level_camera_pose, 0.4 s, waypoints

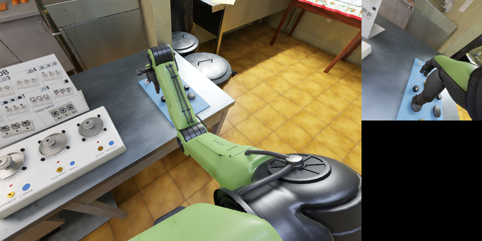R -121 480 543, 0 100 -1, -42 1 91, 71, tips 15 4 124, 24 90 125, 7 90 125, -10 40 66. Base. Head -26 54. Camera 672, 0 81 58, 100 0 0
R470620386500600499458501591071t500500500i500500500m500500500r500500500 B500500500 E500500

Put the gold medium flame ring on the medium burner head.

B484501399
